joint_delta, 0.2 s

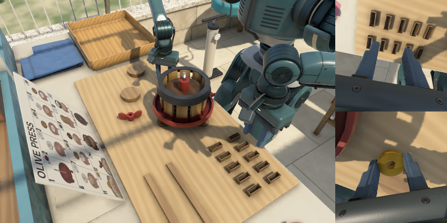R joints 92 47 -116 118 -101 67 31, 374 -185 72, 0 1 -100, 67 -75 -1, 36. L joints 115 68 -113 116 -81 87 46, 398 309 224, 0 1 -100, -1 -100 -1, 36. Torso joints 423. Base. Camera 768 524 694, -35 -61 -71, -86 51 -1

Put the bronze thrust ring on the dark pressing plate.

R556518527528561546489464 L499500500500500500500500 B500500500
